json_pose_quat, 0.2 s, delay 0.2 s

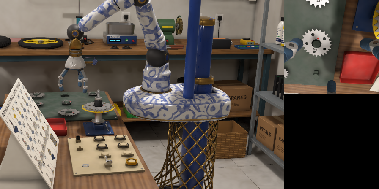R 466 102 146, 0 1 -100, 40 92 1, 107, tips 0 -61 147, 53 30 147, -53 31 147. Base. Camera 602 2030 689, -22 -93 -28, -98 21 4
{"arm": {"position": [0.466, 0.102, 0.146], "rotation": [0.002, -0.204, -0.979, -0.004], "gripper": 0.107, "thumb": [0.000, -0.061, 0.147], "index": [0.053, 0.030, 0.147], "middle": [-0.053, 0.031, 0.147]}, "base": [0.000, 0.000, 0.000]}

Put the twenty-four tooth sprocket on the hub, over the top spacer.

{"arm": {"position": [0.488, 0.067, 0.066], "rotation": [0.001, -0.232, -0.973, -0.004], "index": [0.053, 0.031, 0.147], "middle": [-0.053, 0.030, 0.147]}}
